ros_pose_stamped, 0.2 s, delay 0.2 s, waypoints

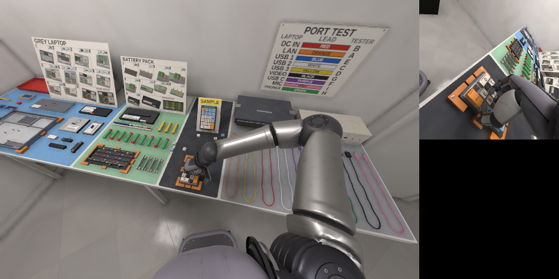R 388 18 34, -5 -13 -99, 34 93 -14, 14, tips 14 20 90, 14 57 92, 5 36 58, -8 34 52. Base. Head -8 52. Camera 125 -12 619, 61 -9 -79, -14 -99 0
pose: {position: {x: 0.3880, y: 0.0181, z: 0.0340}, orientation: {x: -0.174, y: -0.982, z: 0.071, w: 0.015}}
gripper: {position: 0.0139}
thumb: {thumb_x: 0.0139, thumb_y: 0.0203, thumb_z: 0.0903}
index: {index_x: 0.0142, index_y: 0.0573, index_z: 0.0916}
middle: {middle_x: 0.0052, middle_y: 0.0363, middle_z: 0.0585}
ring: {ring_x: -0.0081, ring_y: 0.0339, ring_z: 0.0519}
base: {forward: 0.0000, left: 0.0000, turn_left: 0.000}
head: {pan: -0.140, tilt: 0.909}

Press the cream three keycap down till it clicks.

pose: {position: {x: 0.3863, y: 0.0151, z: 0.0338}, orientation: {x: -0.173, y: -0.982, z: 0.076, w: 0.017}}
gripper: {position: 0.0142}
thumb: {thumb_x: 0.0139, thumb_y: 0.0213, thumb_z: 0.0904}
index: {index_x: 0.0139, index_y: 0.0582, index_z: 0.0915}
middle: {middle_x: 0.0052, middle_y: 0.0364, middle_z: 0.0617}
ring: {ring_x: -0.0081, ring_y: 0.0336, ring_z: 0.0552}
base: {forward: 0.0009, left: 0.0003, turn_left: 0.001}
